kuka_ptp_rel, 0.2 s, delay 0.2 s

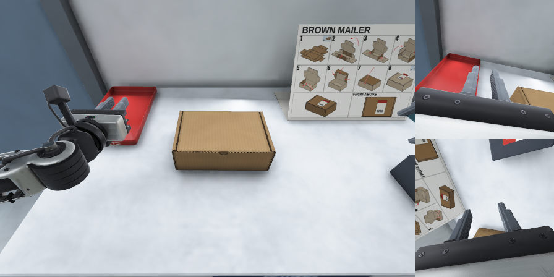R joints 133 94 -118 114 -90 80 -70, 406 -420 973, 40 9 -91, -91 0 -41, 52. L joints 54 66 -77 134 -19 -66 92, 500 223 963, 99 -2 -12, -2 -100 0, 24. Torso joints 346. Base. Head 0 45. Camera 121 0 1221, 70 0 -71, 0 -100 0

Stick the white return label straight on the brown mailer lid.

R: PTP_REL {A1 2.54, A2 11.37, A3 4.24, A4 1.07, A5 0.27, A6 2.93, A7 -10.32}
L: PTP_REL {A1 -0.12, A2 -0.06, A3 -0.07, A4 -0.12, A5 -0.20, A6 0.04, A7 0.11}
SET_torso({t1 1.0})
